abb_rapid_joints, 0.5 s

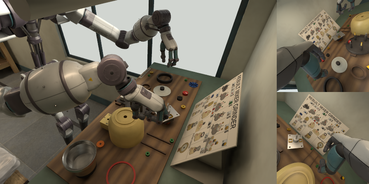R joints 80 36 -57 87 50 -71 28, 859 -151 176, -1 0 -100, 97 26 -1, 17, tips 24 31 134, 26 82 135, 9 54 93. L joints 54 38 -15 101 54 -87 -6, 748 305 193, -1 1 -100, -87 50 1, 41, tips 21 -27 153, 34 -88 154, 10 -89 154. Torso joints 517. Base. Camera 1026 -508 629, -40 67 -62, 87 50 -2
T_ROB_R: MoveAbsJ [80.1,35.6,-57.0,87.0,50.0,-71.2,27.7], vmax, fine, tool0;
T_ROB_R: g_MoveTo 17.3;
T_ROB_R: Set_thumb [24.1,30.6,133.7];
T_ROB_R: Set_index [25.8,82.5,134.8];
T_ROB_R: Set_middle [8.7,54.2,92.8];
T_ROB_L: MoveAbsJ [53.9,38.1,-15.2,100.8,53.8,-87.4,-6.2], vmax, fine, tool0;
T_ROB_L: g_MoveTo 40.8;
T_ROB_L: Set_thumb [21.3,-27.2,153.2];
T_ROB_L: Set_index [33.9,-87.9,154.4];
T_ROB_L: Set_middle [9.6,-88.9,154.2];
Set_torso [517.4];
Set_base [0.0,0.0,0.0];

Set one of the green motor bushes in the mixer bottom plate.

T_ROB_R: MoveAbsJ [75.1,36.2,-56.7,78.9,53.3,-60.7,15.0], vmax, fine, tool0;
T_ROB_R: g_MoveTo 14.7;
T_ROB_R: Set_thumb [24.5,33.7,132.8];
T_ROB_R: Set_index [25.6,82.4,135.4];
T_ROB_R: Set_middle [7.7,54.2,93.1];
T_ROB_L: g_MoveTo 41.1;
T_ROB_L: Set_thumb [21.2,-27.3,153.2];
T_ROB_L: Set_middle [9.5,-89.6,154.2];
